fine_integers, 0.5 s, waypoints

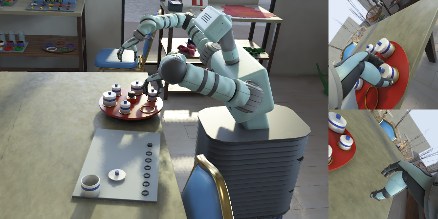R 558 -333 150, 0 0 -100, 100 9 0, 57, tips 13 4 105, 17 74 105, 3 74 105. L 461 -93 78, 0 0 -100, -91 42 0, 37, tips 13 -14 105, 18 -64 105, 3 -63 105. Base. Camera 675 1303 765, -17 -86 -48, -99 16 7
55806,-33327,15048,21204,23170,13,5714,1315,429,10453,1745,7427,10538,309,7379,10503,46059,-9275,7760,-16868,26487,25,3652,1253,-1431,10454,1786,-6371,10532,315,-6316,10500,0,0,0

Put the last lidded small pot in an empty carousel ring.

55798,-33338,15047,21202,23168,5,5740,1320,355,10449,1743,7408,10538,313,7413,10505,46069,-9263,7785,-16874,26482,25,5004,1247,-718,10454,1791,-7089,10530,311,-7128,10504,-32,-1,-1
